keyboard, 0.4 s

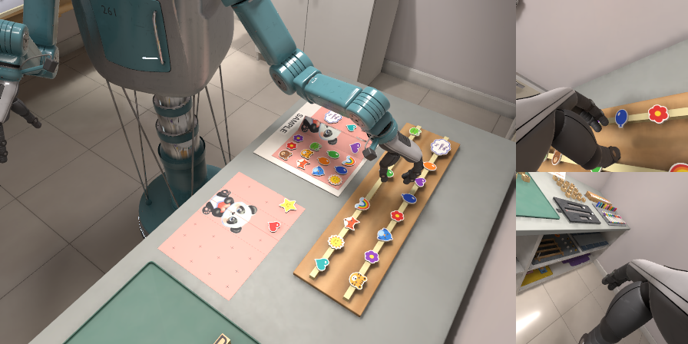R -541 610 666, 0 100 0, -32 0 -95, 96, tips 15 -12 123, 21 106 124, 4 106 125. L 331 709 640, -1 100 0, -100 -1 1, 36, tips 15 -22 125, 21 -73 125, 4 -73 125. Base. Camera 781, 0 73 68, 100 0 0

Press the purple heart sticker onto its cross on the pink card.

L> d69 f16 w21
